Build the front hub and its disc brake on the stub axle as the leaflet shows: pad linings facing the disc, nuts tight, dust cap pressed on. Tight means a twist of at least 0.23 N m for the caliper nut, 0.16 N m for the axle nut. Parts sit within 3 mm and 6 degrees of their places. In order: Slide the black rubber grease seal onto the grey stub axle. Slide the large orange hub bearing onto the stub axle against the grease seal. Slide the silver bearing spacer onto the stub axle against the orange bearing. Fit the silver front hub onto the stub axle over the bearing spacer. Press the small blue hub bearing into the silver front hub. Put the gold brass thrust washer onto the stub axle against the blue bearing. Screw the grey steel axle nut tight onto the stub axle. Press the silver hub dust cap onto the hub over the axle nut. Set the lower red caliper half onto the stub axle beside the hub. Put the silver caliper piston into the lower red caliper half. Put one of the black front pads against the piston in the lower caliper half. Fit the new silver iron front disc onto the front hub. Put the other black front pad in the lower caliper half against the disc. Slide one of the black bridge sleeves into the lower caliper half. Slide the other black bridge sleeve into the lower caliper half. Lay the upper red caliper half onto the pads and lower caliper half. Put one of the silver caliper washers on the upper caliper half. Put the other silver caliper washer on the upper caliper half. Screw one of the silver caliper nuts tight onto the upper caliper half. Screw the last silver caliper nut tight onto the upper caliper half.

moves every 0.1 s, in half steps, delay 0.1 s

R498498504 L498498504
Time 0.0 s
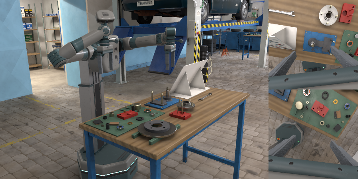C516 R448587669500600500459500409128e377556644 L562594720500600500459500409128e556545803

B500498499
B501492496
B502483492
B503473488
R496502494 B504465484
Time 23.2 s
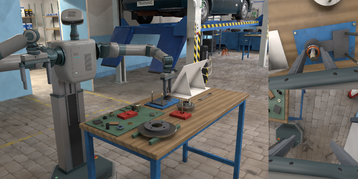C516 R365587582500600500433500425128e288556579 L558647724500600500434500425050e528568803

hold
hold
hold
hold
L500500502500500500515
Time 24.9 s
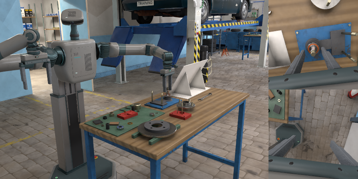C516 R365587582500600500433500425128e288556579 L558637724500600500434500425060e528566804

L408420434e523478455
L381450415500500502488e530486436
L362478401
L356492397
L352502395
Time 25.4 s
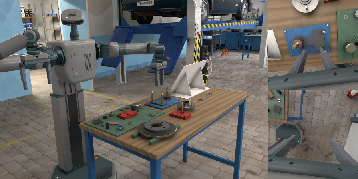C516 R365587582500600500433500425128e289557579 L539624710500600500434500425048e532563796

L352508397
L352518397e533518358
L354528397e525524345
L354534397e518524335
L354538397
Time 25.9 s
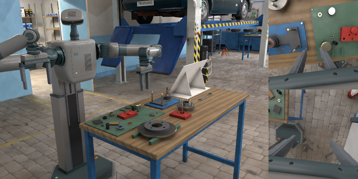C516 R365587582500600500434500425128e289556579 L510627689500600500434500425048e539565771

L356538397
L356538397
L356538399
L358538399
L364538405
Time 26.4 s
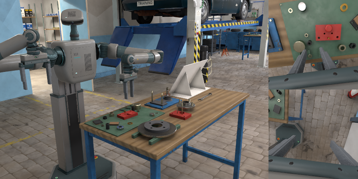C516 R365587582500600500433500425128e289556579 L482635668500600501434501425048e538572736

L373538412
L390538425
L408538436
L431538454
L450534467
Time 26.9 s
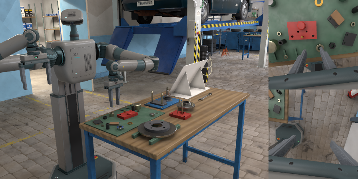C516 R365587582500600500433500425128e289557579 L460643652500600501434501425048e527580706

L471524482
hold
hold
hold
hold
hold
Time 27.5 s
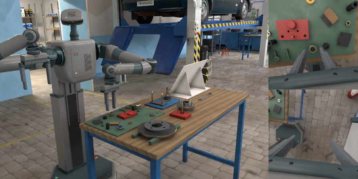C516 R365587582500600500433500425128e289557579 L455646648500600500434500425048e522584700

hold
L502500504
hold
hold
L500498504
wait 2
L500520504e498508502
L500540506e498518506
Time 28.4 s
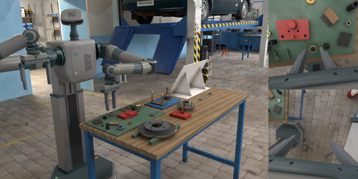C516 R365587582500600500433500425128e289557579 L455647648500600500434500425048e522584700

L500550506
L500546504
L500534502
L500526502
hold
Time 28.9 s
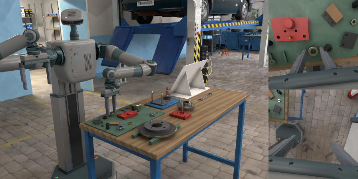C516 R365587582500600500434500425128e289556579 L455654649500600500434500425048e522588701

hold
hold
L500498504500500500478
hold
hold
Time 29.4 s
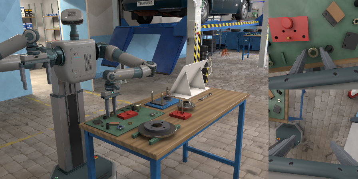C516 R365587582500600500433500425128e288556579 L455657649500600500434500425042e521590701

L500498502
hold
L500498502500500500492
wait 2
L500478502
L500456504
L506426506
L519408517
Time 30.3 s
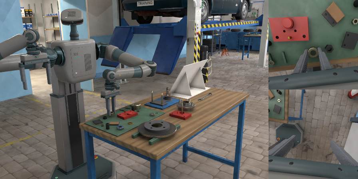C516 R365587582500600500433500425128e288556579 L455653649500600500434500425034e522587701

L552408539
L586420565
L615436587
L628448598500500500500
L634456602
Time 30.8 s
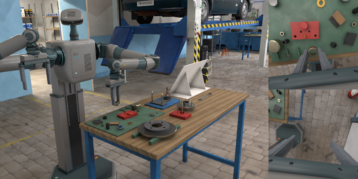C516 R365587582500600500433500425128e288556579 L466639656500600500434500425034e530578712

L634460602
L634462602e535460676
L636462602e521458674
L636462604
L638462605
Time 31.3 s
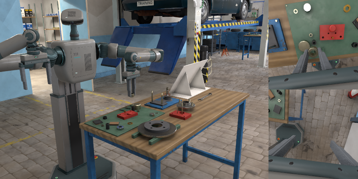C516 R365587582500600500433500425128e288556579 L492631676499600499434499425034e540570747

L636460604
L636462604
L636470604
L638480605
L638488605e465486614
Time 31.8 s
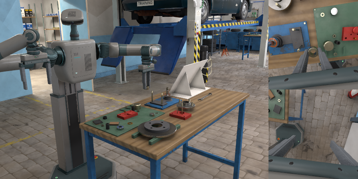C516 R365587582500600500433500425128e288556579 L519624696499600499434499425034e537564779

L636494602e466484596
L630498598
L621502592
L603510578
L586516565
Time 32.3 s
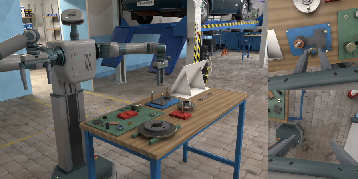C516 R365587582500600500433500425128e288556579 L545623715499600499434499425034e530562799

L561526548
L538530530
L519526515502500498500
hold
L500504502
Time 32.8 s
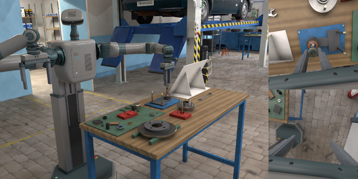C516 R365587582500600500433500425128e289556579 L558628725499600500434499425034e528563804

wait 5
L498498500
hold
hold
L498498500
L498502500
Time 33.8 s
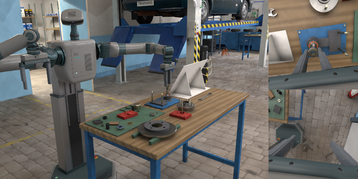C516 R365587582500600500433500425128e289556579 L558628724500600500434500425034e528563804

L498506500
L498510500
L498512502
L498512502
L498512502
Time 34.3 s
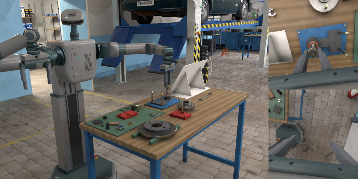C516 R365587582500600500433500425128e289556579 L558631724500600500434500425034e528564804

L498512502
L498514502
L498514502
L498514502
L498514500
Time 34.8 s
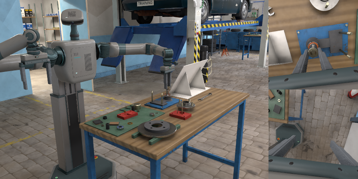C516 R365587582500600500433500425128e289556579 L558633724500600500434500425034e528565804

L498514500
L498512500
L500512502
L498510502
L498506502
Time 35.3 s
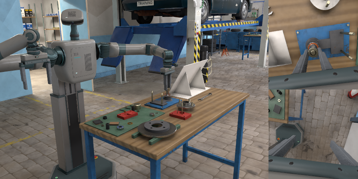C516 R365587582500600500433500425128e289556579 L558636724500600500434500425034e528566804

L498502502
hold
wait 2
L498512500
L498524500
L498532500
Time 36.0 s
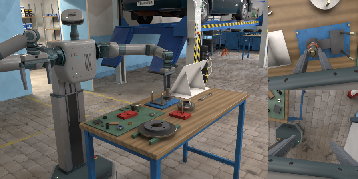C516 R365587582500600500433500425128e289556579 L558637724500600500434500425034e528566804

L498530500
L498522500
L498516502
hold
hold
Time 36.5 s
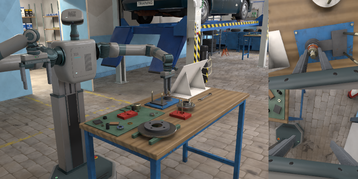C516 R365587582500600500434500425128e289556579 L558643724500600500434500425034e528568803

hold
L498500500500500500515
L498500500500500500510
hold
hold
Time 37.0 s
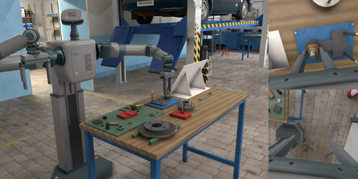C516 R365587582500600500433500425128e289556579 L558644724500600500434500425044e528568803

L500498502
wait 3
L498478502
L498456502
L498424502e502474500
L502406496500504500500
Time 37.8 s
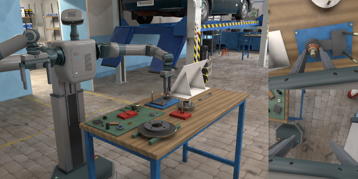C516 R365587582500600500433500425128e289556579 L558639724500600500434500425044e528567804

L518404465500518500500
L538418428500534500500
L557452391500548500500
L568486370500556500519
L573516360500560500500e545512348
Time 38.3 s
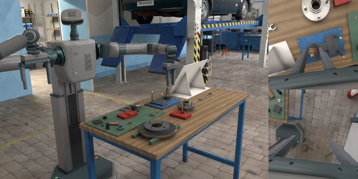C516 R365587582500600500433500425128e289556579 L564625713499600500421499438044e532564795

L573534360500562498500e538510344
L568542370500560498500
L561546380500556498500
L554546397500548498500
L545546415498540496500
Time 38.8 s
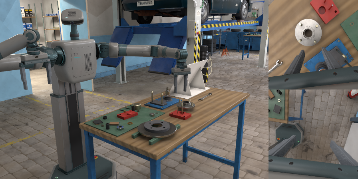C516 R365587582500600500434500425128e288556579 L578632687498600500403498474063e540566765

L536542438498532496500
L525538457498524496500
L513526477498516498500
hold
hold
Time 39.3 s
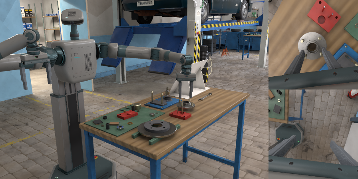C516 R365587582500600500434500425128e288555580 L584639676499600500400499493063e540569749

L500500502500500498500
L500500502
hold
L500508500
L502524500
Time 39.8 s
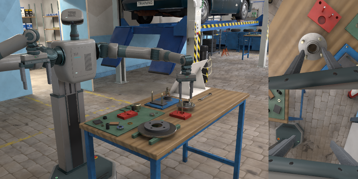C516 R365587582500600500433500425128e288555580 L584640675500600500400500493063e540570749

L502536500
L502538502
L500532502
L500524502
L498516502
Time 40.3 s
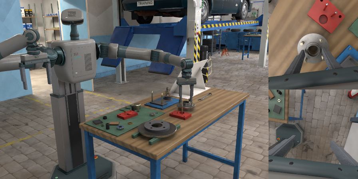C516 R365587582500600500433500425128e288555580 L585646675500600500400500493063e539573748

hold
hold
hold
L500498502500500500478
hold
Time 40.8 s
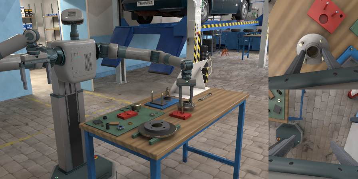C516 R365587582500600500433500425128e288555580 L584648675500600500400500493062e539574747

hold
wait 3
L498478502
L500456502
L500422502e504460498
L496388504
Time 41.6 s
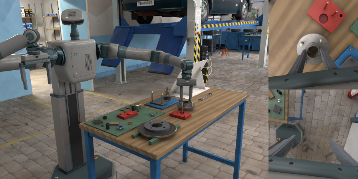C516 R365587582500600500434500425128e288556580 L585647675499600501400499493050e539574747

L482364527
L465368556
L455382583
L446400601
L441412611e491468618
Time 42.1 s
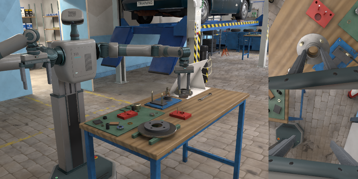C516 R365587582500600500433500425128e287555580 L580625683500600500400500493050e540564757

L437418614e485470621
L435424616e477472621
L433432618e473478617
L430454622500502500500e464488622
L430480622e458498622
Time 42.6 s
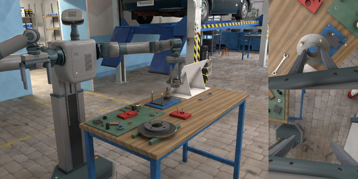C516 R365587582500600500433500425128e288556580 L568612706500600500400500493050e537559781

L437518608e459506610
L449546587
L467568556
L480574529
L491566509
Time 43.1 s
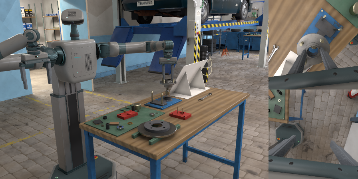C516 R365587582500600500433500425128e288556579 L558621724500600500400500494050e528561804

L496552502
L496528502
hold
hold
hold
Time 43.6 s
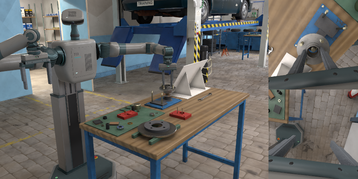C516 R365587582500600500433500425128e288556579 L558629724500600500400500494050e528563804

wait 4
L496486500
hold
hold
L496490500
L496496500
L496500500
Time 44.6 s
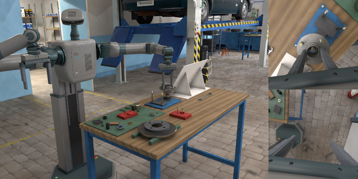C516 R365587582500600500433500425128e288556579 L558629724500600500400500494050e528563804

L496502500
L496504500
L496504500
L496504500
L496502500
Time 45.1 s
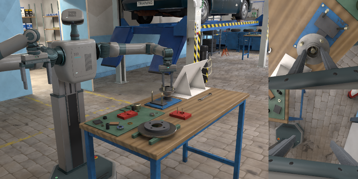C516 R365587582500600500433500425128e288556579 L558633724500600500400500494050e528564804

L496502500
L496504500
hold
L498488500500500500500
L498488502
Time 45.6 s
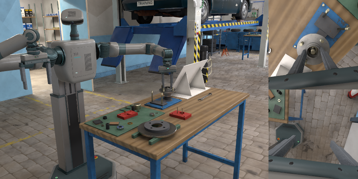C516 R365587582500600500433500425128e288556579 L558634724501600501400501494050e528564803

hold
hold
hold
hold
hold
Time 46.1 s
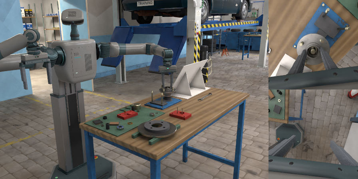C516 R365587582500600500433500425128e288556579 L558633724500600501400501494050e528565804

L498490500498500502500
hold
L498490500
L496490502
L496490504
L494488504
